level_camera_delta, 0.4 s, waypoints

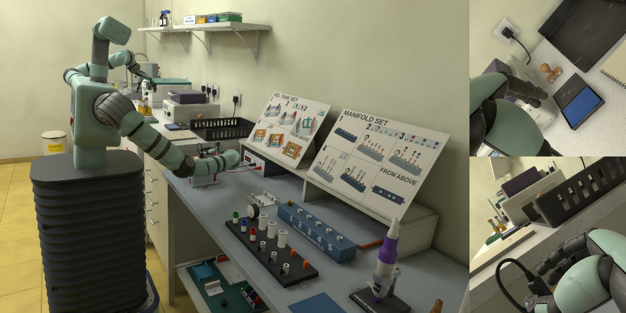R -128 493 1533, -93 19 30, 30 -6 95, 24, tips 13 21 104, 18 58 105, 1 58 105. L -475 260 1847, 0 100 0, -88 0 -47, 81, tips 13 10 103, 18 -89 104, 3 -90 105. Base. Camera 596, 2 32 95, 100 -5 0

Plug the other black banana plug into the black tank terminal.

R512496497500500500501t500501500i500501500m502500500 L500500500500500500500 B500500500
